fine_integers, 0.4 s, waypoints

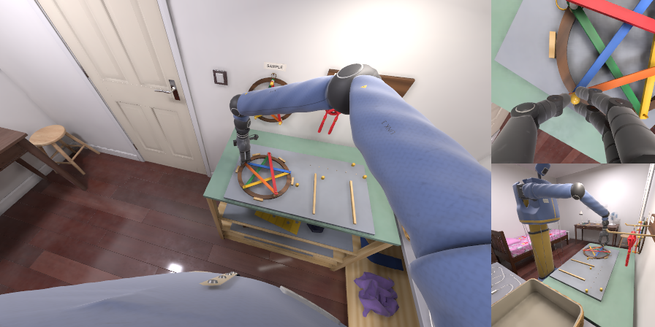R 786 216 75, 0 -1 -100, -85 -53 0, 6, tips 0 -15 176, 15 13 178, -15 13 178. Base. Camera 132 19 885, 60 17 -78, 27 -96 0
78554,21557,7546,27444,-15182,98,585,0,-1528,17632,1517,1312,17805,-1517,1303,17809,0,0,0

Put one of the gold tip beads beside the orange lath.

78573,21541,7548,27442,-15183,102,1524,0,-2060,17659,1517,1808,17823,-1517,1792,17823,-2,-2,-1
